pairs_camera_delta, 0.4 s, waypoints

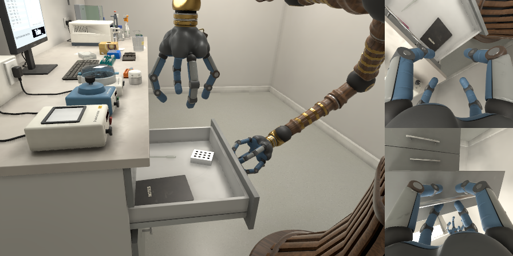R 197 147 1081, -82 42 -39, 28 -31 -91, 49, tips 0 -34 179, 35 0 179, 0 35 179, -36 0 179. L -23 -93 704, -3 90 44, 95 -10 28, 100, tips 0 62 179, 58 0 178, 0 -59 178, -58 0 178. Camera 640, 3 -89 -45

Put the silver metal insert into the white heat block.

R: position x=+0 y=+0 z=+0 rotation rx=+0.1 ry=+0.1 rz=+0.0 grip=+1 thumb thumb_x=+0 thumb_y=+0 thumb_z=+0 index index_x=+0 index_y=+0 index_z=+0 middle middle_x=+0 middle_y=+0 middle_z=+1 ring ring_x=-1 ring_y=+0 ring_z=+0 | L: position x=+22 y=+10 z=+97 rotation rx=+0.2 ry=+6.3 rz=+3.0 grip=+6 thumb thumb_x=+0 thumb_y=+1 thumb_z=+1 index index_x=+4 index_y=+0 index_z=+1 middle middle_x=+0 middle_y=-5 middle_z=+1 ring ring_x=-4 ring_y=+0 ring_z=+1
